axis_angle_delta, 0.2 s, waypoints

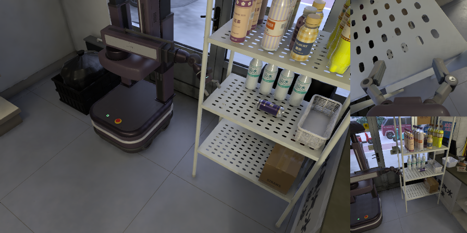R 48 667 22, 23 79 -57, 92 -37 -14, 70. Camera 1052 1093 912, -59 -39 -71, -56 83 0

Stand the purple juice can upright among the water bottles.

position: -1.7 4.9 1.0; rotation: 0.47 -0.16 0.87 6.3
